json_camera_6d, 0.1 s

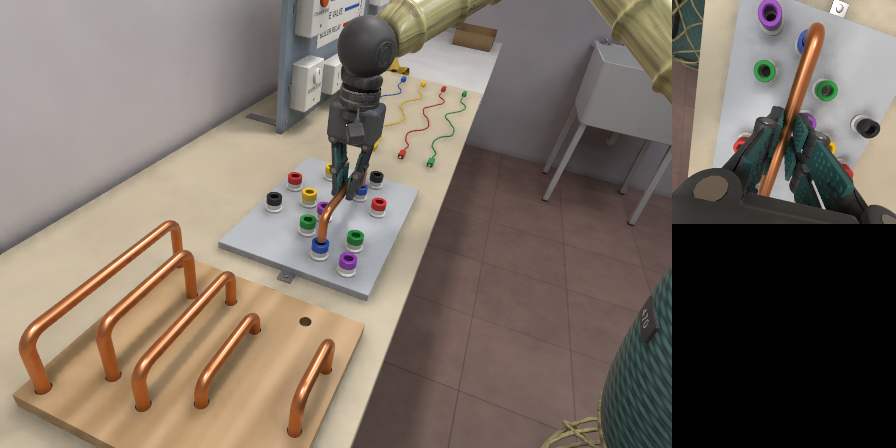R 20 -71 792, -11 81 57, -93 -29 23, 13. Camera 479, 12 -81 -58
{"arm": {"position": [0.020, -0.071, 0.792], "rotation": [-0.356, 0.502, -0.788, -0.928, -0.289, 0.235], "gripper": 0.013}}

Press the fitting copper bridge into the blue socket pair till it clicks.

{"arm": {"position": [0.019, -0.063, 0.797], "rotation": [-0.355, 0.503, -0.788, -0.928, -0.290, 0.234], "gripper": 0.000}}
